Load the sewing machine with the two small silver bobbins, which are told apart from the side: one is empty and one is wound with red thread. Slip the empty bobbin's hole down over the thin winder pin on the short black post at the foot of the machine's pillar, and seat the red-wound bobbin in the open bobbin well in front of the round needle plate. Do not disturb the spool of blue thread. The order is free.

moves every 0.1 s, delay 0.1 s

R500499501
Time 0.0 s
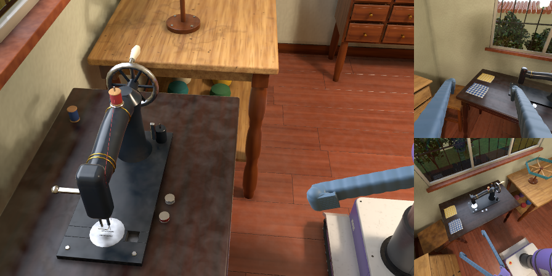C543 R549637330411541480479502598190e644484355

R500496501
R500490501e500492500
R500482501e500484499
R500476500e500478501
R500473501e502474505
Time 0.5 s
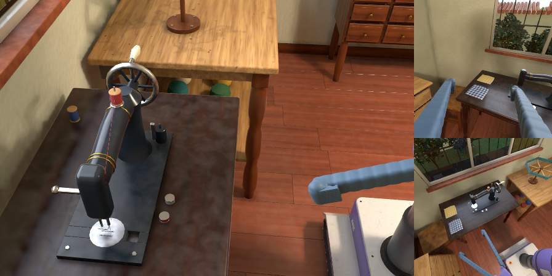C543 R549631330411541480479502598190e645480355

R500475501e501477503
R500479501e500481499
R500480500e499482498
R501480501e500482498
R501478501e500481499
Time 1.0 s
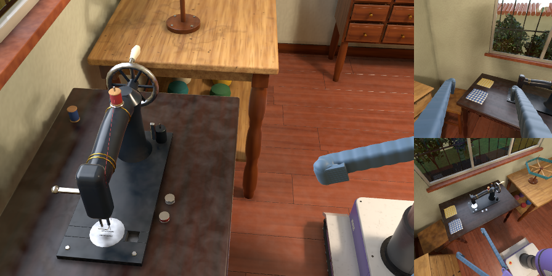C543 R549619330411541480479502598190e645468357

R500479501e499481498
R500484501e497486493
R500492501e497494494
hold
hold
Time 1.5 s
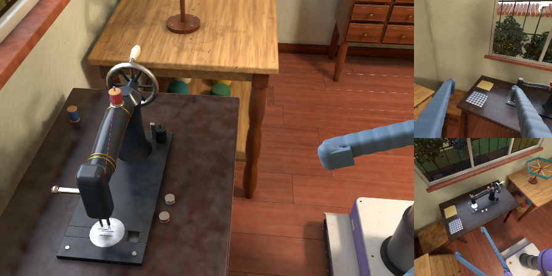C543 R549612330411542480479502598190e644459355

hold
hold
hold
R500495500e500497499
R500488501e500490499
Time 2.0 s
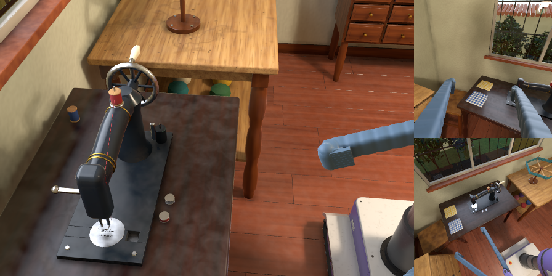C543 R549612330411541480479502598190e644459355

R500480501e500482501
R500474501e501476504
R500474501e501475504
R500476501e500478501
R500478501e500479500
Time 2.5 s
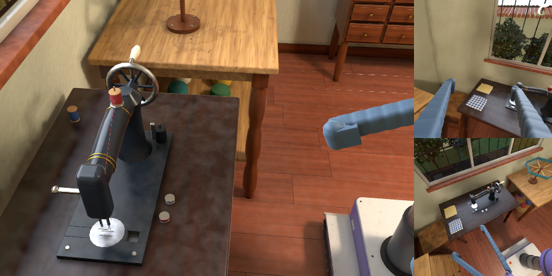C543 R549600330411541480479502598190e645449357

R500480501e500481499
R500480501e500482499
R500482501e499485496
R500489501e497491493
hold
